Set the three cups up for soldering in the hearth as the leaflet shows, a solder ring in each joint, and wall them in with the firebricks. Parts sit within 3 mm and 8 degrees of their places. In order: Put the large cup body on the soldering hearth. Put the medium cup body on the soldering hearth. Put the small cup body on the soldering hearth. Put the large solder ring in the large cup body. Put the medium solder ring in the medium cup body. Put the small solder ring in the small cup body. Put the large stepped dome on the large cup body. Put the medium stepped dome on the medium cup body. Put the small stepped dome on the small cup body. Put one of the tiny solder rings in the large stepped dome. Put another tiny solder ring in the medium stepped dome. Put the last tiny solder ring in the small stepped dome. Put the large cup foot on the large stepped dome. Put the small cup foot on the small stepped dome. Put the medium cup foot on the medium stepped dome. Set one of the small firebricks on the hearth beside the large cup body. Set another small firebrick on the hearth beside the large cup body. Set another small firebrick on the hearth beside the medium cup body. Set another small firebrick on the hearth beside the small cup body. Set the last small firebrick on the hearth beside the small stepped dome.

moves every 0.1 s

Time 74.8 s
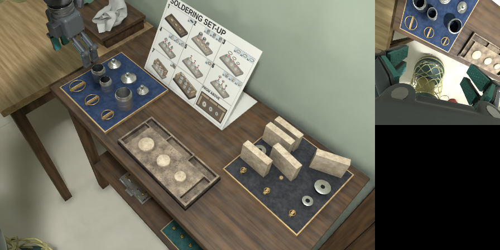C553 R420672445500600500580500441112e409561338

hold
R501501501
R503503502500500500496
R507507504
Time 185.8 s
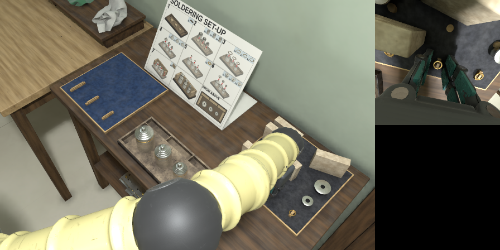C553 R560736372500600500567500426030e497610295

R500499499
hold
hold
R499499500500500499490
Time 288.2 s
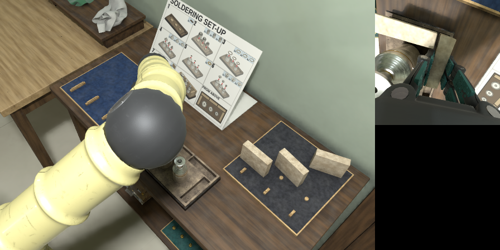C553 R477726427500600500573500568023e485602327

hold
hold
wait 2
R500500500500500500514
R500500500500500500507
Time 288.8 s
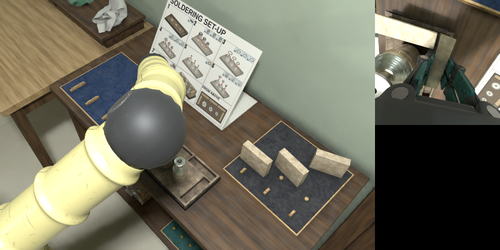C553 R477726427500600500573500568023e485602327

hold
hold
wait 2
R499496499
R499493499
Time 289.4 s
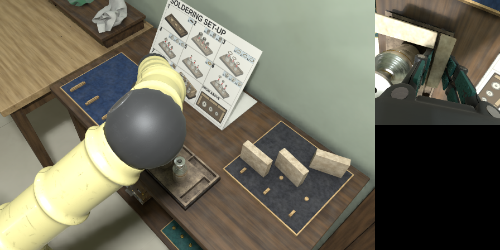C553 R477725427500600500573500568031e485601326

R499488501
R499485502
R499482501
R500480499
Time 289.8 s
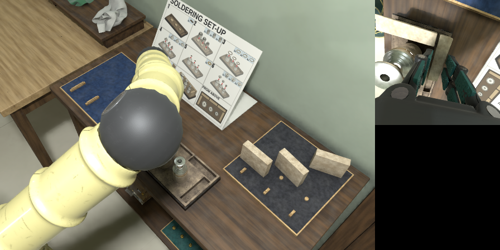C553 R477719427500600500573500568031e483599324

R505477498e500495488
R513476497
R526483494
R536493491
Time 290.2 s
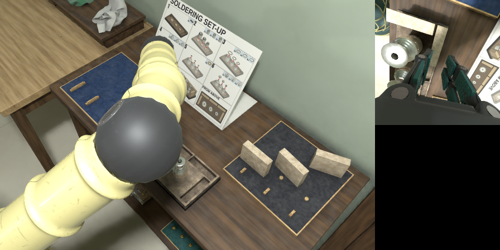C553 R481710426500600500573500568031e484598318

R540499490500499500500e514513485
R541500490500498500500
R541500490500497500500
R540499489499496499500
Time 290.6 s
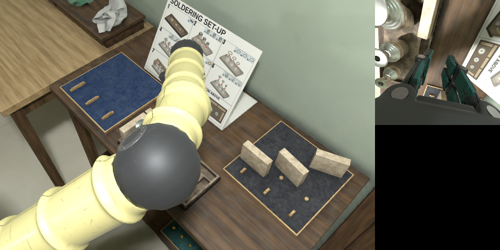C553 R501709421499600500571500571031e490603311

R540498489499495499500e511513487
R540498488500495499500
R542500488500495499500
R542500488500495500500
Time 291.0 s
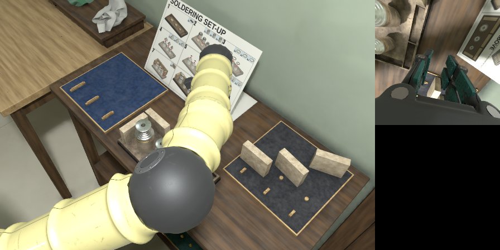C553 R517709416500600500566500575031e495609306

R542500489500494500500e511516491
R543500488500494499500
R543500489500494499500
R541499490500494499500
